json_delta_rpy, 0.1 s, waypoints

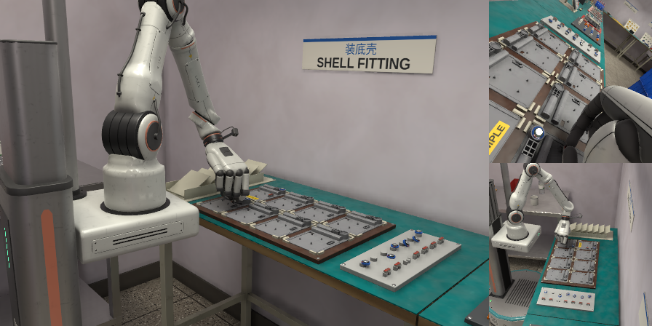R 418 84 16, 0 0 -100, 2 -100 0, 0, tips 24 55 155, 26 76 158, 9 64 89, -14 61 80, -31 59 73. Base. Camera -341 -998 456, 58 78 -23, 81 -59 2

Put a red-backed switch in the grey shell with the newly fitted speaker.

{"arm": {"position": {"x": -0.3, "y": -2.2, "z": -5.0}, "rotation": {"roll": -0.3, "pitch": 0.0, "yaw": -0.4}, "thumb": {"thumb_x": 3.2, "thumb_y": 18.3, "thumb_z": -10.1}, "index": {"index_x": 4.0, "index_y": -18.1, "index_z": -11.9}, "middle": {"middle_x": 0.0, "middle_y": 0.0, "middle_z": -0.1}, "ring": {"ring_x": -0.2, "ring_y": 0.4, "ring_z": -0.5}, "little": {"little_x": 1.1, "little_y": -0.7, "little_z": 0.5}}, "base": {"forward": 0.1, "left": 0.0, "turn_left": 0.0}}
